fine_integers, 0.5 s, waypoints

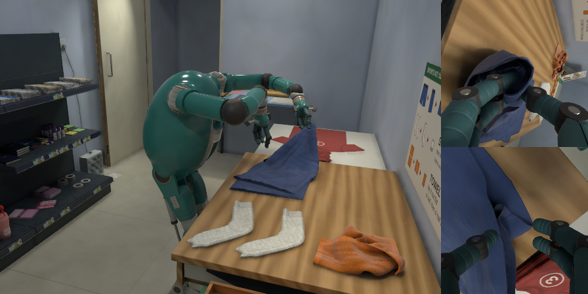R 383 -83 966, 13 15 -98, -65 76 3, 38, tips 0 -27 145, 12 28 146, -12 28 146. L 568 40 1022, 36 -71 -60, 26 -54 80, 0, tips 0 10 145, 12 -3 147, -12 -3 146. Base. Camera 616 -1621 1476, -26 91 -33, 96 28 3
38308,-8262,96565,-10168,27852,1379,3822,0,-2695,14477,1151,2831,14640,-1151,2844,14612,56844,4046,102155,21692,5108,2667,0,0,1003,14459,1151,-304,14661,-1152,-256,14616,0,0,0

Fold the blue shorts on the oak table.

38736,-9328,95560,-14365,25907,2161,4244,0,-3025,14553,1151,2956,14719,-1152,2900,14682,59086,2518,102945,22156,3782,2023,0,0,-1290,13163,1151,1682,13564,-1152,1615,13613,-5,-1,0
